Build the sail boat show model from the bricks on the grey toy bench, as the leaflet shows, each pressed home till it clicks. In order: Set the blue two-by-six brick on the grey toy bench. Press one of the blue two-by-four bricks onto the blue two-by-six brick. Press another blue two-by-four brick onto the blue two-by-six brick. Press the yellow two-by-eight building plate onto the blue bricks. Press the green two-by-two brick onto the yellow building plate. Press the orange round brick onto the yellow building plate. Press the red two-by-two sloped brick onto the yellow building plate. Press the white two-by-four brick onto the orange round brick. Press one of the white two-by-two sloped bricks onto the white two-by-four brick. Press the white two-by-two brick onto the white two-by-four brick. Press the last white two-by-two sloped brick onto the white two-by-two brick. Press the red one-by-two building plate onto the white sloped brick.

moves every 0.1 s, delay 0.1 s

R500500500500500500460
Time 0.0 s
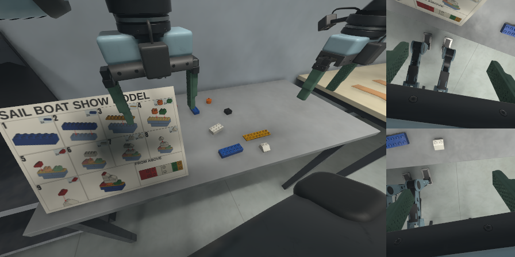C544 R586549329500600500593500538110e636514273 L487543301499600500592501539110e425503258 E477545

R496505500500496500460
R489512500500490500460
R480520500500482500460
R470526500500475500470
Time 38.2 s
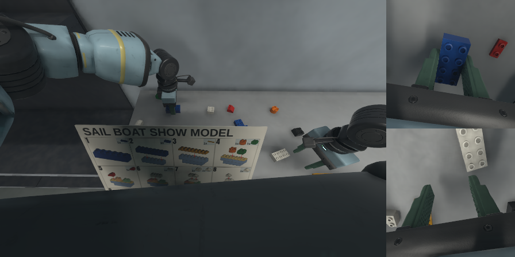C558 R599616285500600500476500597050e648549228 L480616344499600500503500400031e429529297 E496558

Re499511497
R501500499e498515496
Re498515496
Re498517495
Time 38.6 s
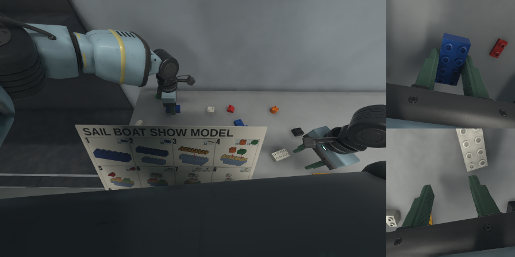C558 R599616285500600500476500597050e648554227 L479616344499600500503500400031e429529297 E496558

Re496521496
R500500500e495525495
Re493528496
Re491531496
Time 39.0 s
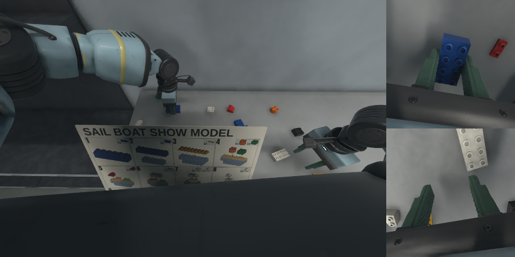C558 R599616285500600500476500597050e645566224 L480616344499600500503500400031e429529297 E496558

Re489532496
Re490524498
hold
hold
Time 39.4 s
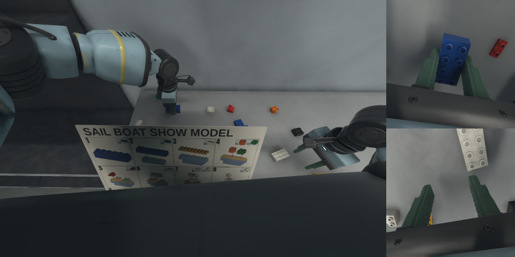C558 R599616286500600500476500597050e642576223 L480617345499600500503500400031e429529297 E496558

hold
hold
B500498498
B500493492
B499486484
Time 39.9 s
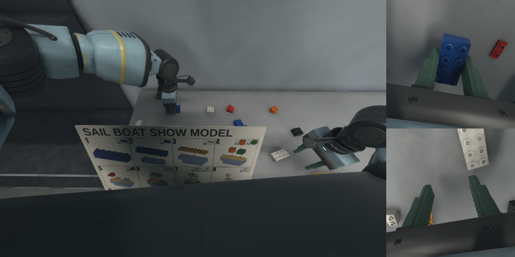C558 R599616286500600500476500597050e642576224 L480617345500600500503500400031e429529297 E496558

B498479476
B498474470
B497470465
B497468462
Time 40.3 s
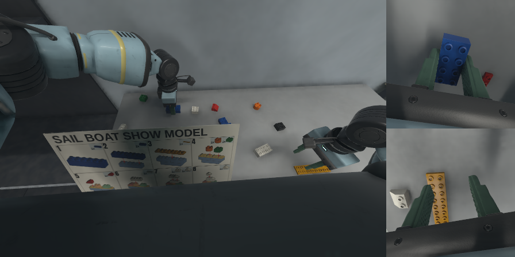C558 R599616285500600500476500597050e642576223 L480617344499600500503500400031e429529297 E496558

B497468462
B497470465
B498473468
B498478473
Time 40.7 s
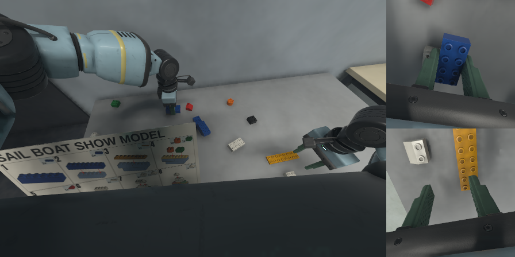C558 R599617286500600500476500597050e641576223 L479617345499600500503500400031e429529297 E496558

B499484480
B499491489
hold
hold
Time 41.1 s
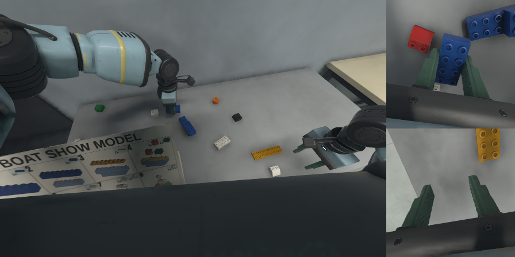C558 R599617286500600500476500597050e641576223 L479617345499600500503500400031e429529297 E496558

hold
hold
hold
hold
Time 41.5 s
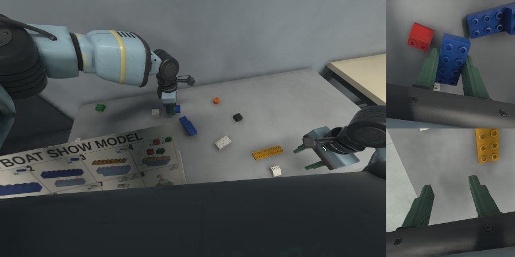C558 R599616286500600500476500597050e642576223 L479617345499600500503500400031e429529297 E496558

hold
R491499507e505488514 L503499497500508500500
R483499513e506482527 L507498494500515500500
R481498516e501488531 L509497493500519500500
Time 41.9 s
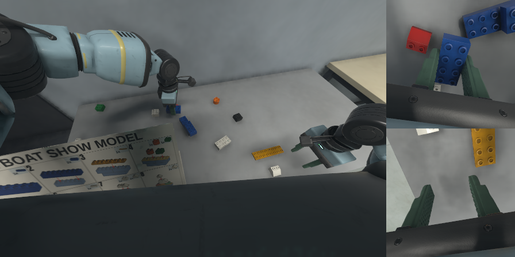C558 R595616288500600500475500597050e643571229 L481616343499600500491500400031e429529297 E496558

R480497516 L509496492500520500500
R479497516 L510496491500520500500
R479500516e485521526 L513495488500527500500
R481503515e487513524 L516493485500537500500
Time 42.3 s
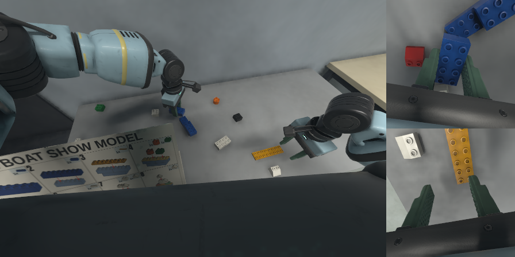C558 R586615296500600500475500597050e639577242 L486614339500600500457500410031e430528297 E496558

R487505510e493505516 L518493484500539500500
R494505504e499498506 L517495485499536500500
R499504501e502496501 L514499488499529500500
Re501497500 L509504492500520500500
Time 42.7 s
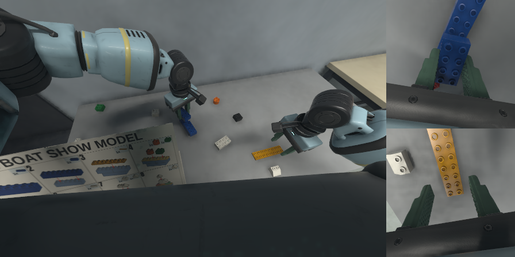C558 R583617298500600500475500597050e637578246 L493612333500600500417500444031e432528297 E496558

L504507496500511500500
L502505499
L500504499
hold
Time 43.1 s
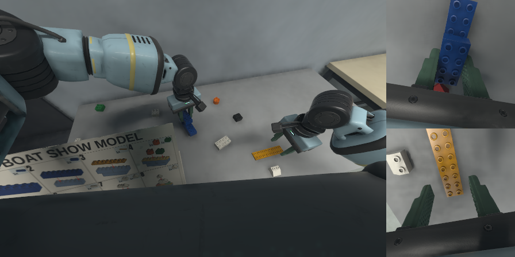C558 R583618298500600500475500597050e637578246 L494615331500600500412500453031e432530297 E496558

hold
R499501499 L499500502
R494504498e500499502 L495501508
R490508497e499498505 L492502513500499499500
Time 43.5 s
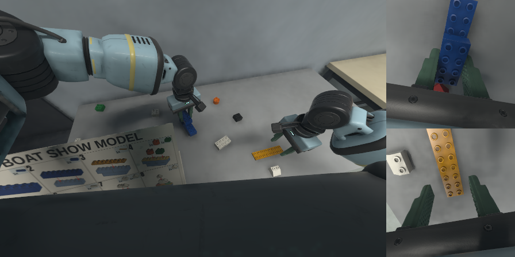C558 R581618298500600500475500597050e637578247 L493615333500600500412500452031e432530297 E496558

R488514497e497504504 L491504513
R488520497 L493505510501499500500
R493520498 L497508505
R498516499 L499510502
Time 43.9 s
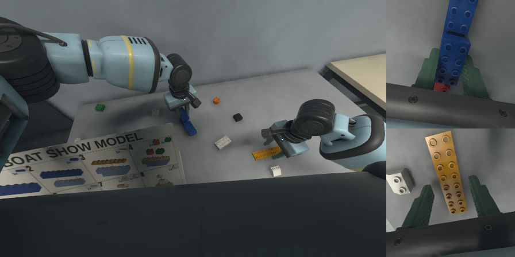C558 R577625297500600500475500597050e636579247 L490616337500600500413500451031e431532297 E496558

R500510499 L500511500
R500505500 L501510499e505502501
L501506498e502500500
L501502499e501500500
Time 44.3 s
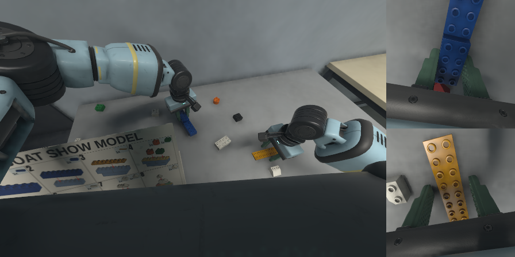C558 R577629297500600500475500597050e635581246 L490621337500600501413500451031e432534298 E496558

R500500500
hold
hold
R500500500500500500460
R500500500500500500460
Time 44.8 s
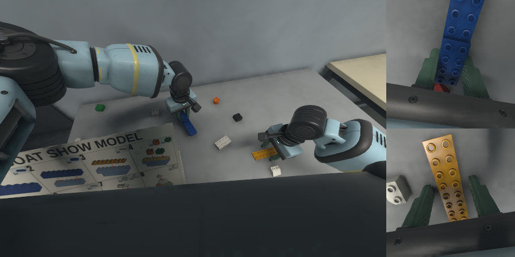C558 R577629297500600500475500597050e635581246 L491621337500600501413500451031e432534298 E496558

R500500500500500500460
R500500500500500500468
hold
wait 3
L500502500
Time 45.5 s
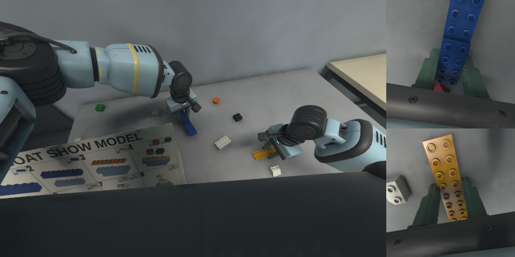C558 R577629297500600500475500597031e635581246 L491621337500600501413500451031e432534298 E496558

L500505500
L500506500499500501500
L500506500
L500508500
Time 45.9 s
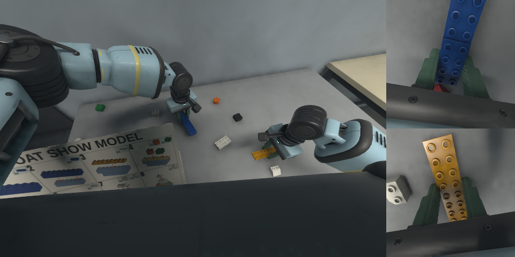C558 R577629297500600500475500597031e635581247 L491622337499600500413499451031e433536298 E496558

L500509500
L500509500
hold
L500504500
L500502500
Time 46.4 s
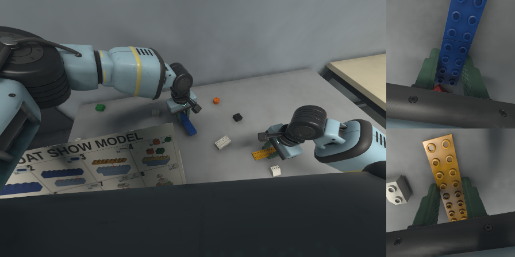C558 R577629297500600500475500597031e635581247 L491623337499600500413499451031e433536298 E496558

L500501500
hold
hold
L500501500500500500519
R500499500 L500498500
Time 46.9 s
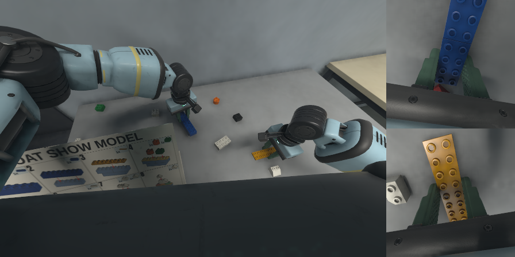C558 R577629297500600500475500597031e635581246 L491623337499600500413499451031e433536298 E496558

R499491501 L500489500
R497484504500503500500 L497479500500498500500
R487487517500510500500e489503524 L482475502498486499500e483482496
R475493531500516500500e480504539 L465476505496473498500e470482493
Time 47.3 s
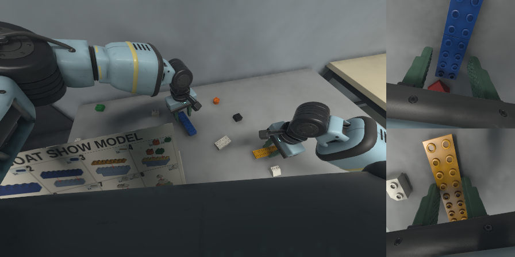C558 R576625298500600500477500597031e635581248 L490618337499600500413499450050e432533298 E496558

R467496540500518500500e473500548 L451480508496465496500e458487489
R462498543500518500500e468498549 L443485509496460495500e452490486
R458498540500519500500e464498547 L440489509496458494500e451494482
R455498536500520500500e462497543 L441491510497458494500e453496480
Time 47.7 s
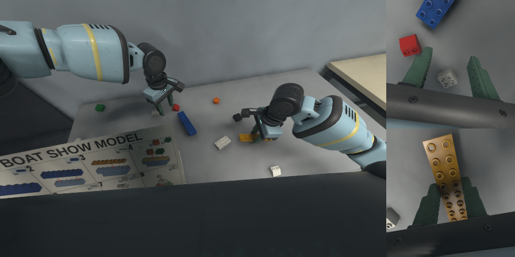C558 R561623316500600499506501600031e620581273 L467609340508600496455499411050e409526291 E496558

R450497529501522500500e460494540 L439495511499458494500e456498477
R446495523501523500500e458492536 L439496512500459493500e458499475
R445493517501523501500e456493531 L440498511501459493500e459507474
R444491512500524501500e455492527 L439499512502458494500
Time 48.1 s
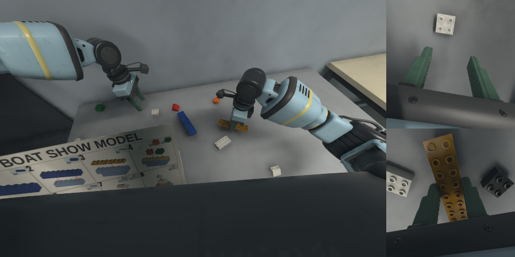C558 R539621328501600500539500592031e601578289 L441606345519598503518500402050e390527281 E496558

R443490509500526500500e453490524 L437502512501458496500
R444490508501526500500e452487521 L437503512501459499500e476510480
R449490506501525500500e455491515 L437506512501459500500
R457491504500524501500e460496510 L438509511500459500500e487511488
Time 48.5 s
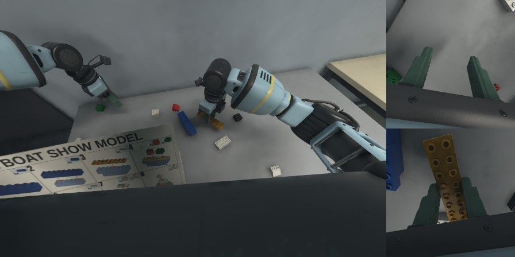C558 R514617332501600500571499570031e580574299 L413608351517597517573499432050e379531272 E496558

R469494503500520501500 L443511510500462501500e492512493
R482498502500514500500 L452513508500467501500
R492501501500507500500 L465513506500475500500
R498504500 L476512503500483500500
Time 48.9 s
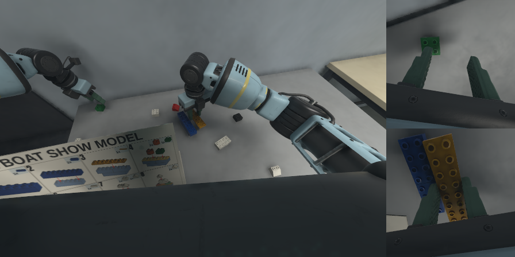C558 R502615333500600500587500549031e570573300 L390613355505597523598500480050e377535270 E496558

L488509502500491501500
L496506501500497501500
L500503500
hold
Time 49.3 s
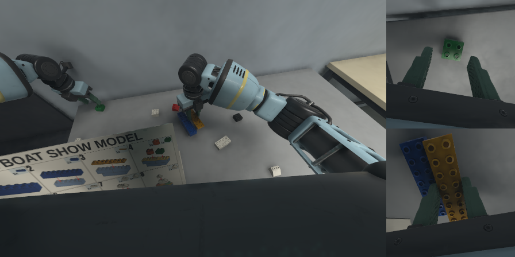C558 R502616334500600500587500549031e570574300 L385616356502597524600500492050e377537270 E496558

hold
R500500500500501500500
hold
hold
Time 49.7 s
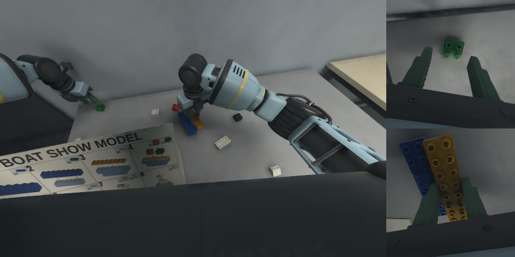C558 R502616334500600500588500548031e571574300 L385616355502597524600500491050e377537270 E496558

R492501496 L503509503500498500500
R485502493 L505519506500497500500
R483503492500501499500 L503524505500498500500
R486503493 L500522502
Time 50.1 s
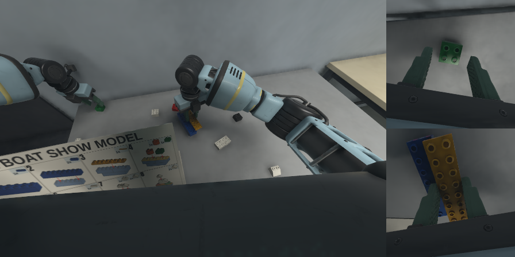C558 R499616332500600500588500548031e568574300 L386620357501597524600500494050e379539273 E496558

R490502495 L500514501
R495501498 L501507500
R498501499
hold
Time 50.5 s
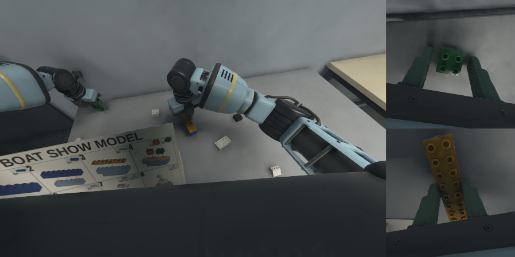C558 R494617330501600500588499547031e564575300 L387627357501597524600500494050e380543274 E496558

L499500500
L499500500500499500460e501497501
L500500500500499500460e501497501
L501500500500500500460e501498501
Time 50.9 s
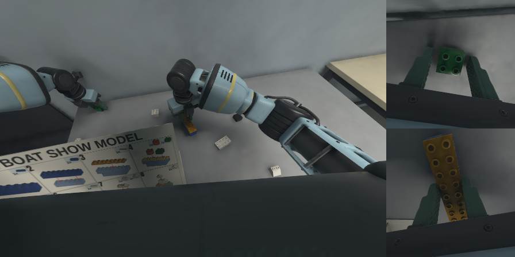C558 R494617330501600500588499547031e564575300 L386627357501597524600500495034e381542274 E496558

L500500500
hold
hold
hold
hold
